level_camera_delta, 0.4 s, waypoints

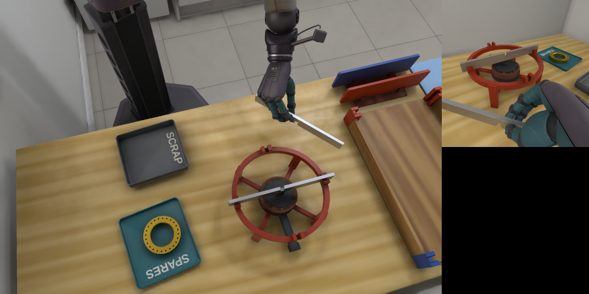R 180 713 416, 42 83 -36, -57 -6 -82, 2, tips 15 38 124, 23 55 126, 7 54 125, -10 43 56, -22 42 51. Camera 807, 0 91 41, 100 0 0

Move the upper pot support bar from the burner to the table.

R501569507500497500499t503522491i498488495m499488494r500499500l500500500
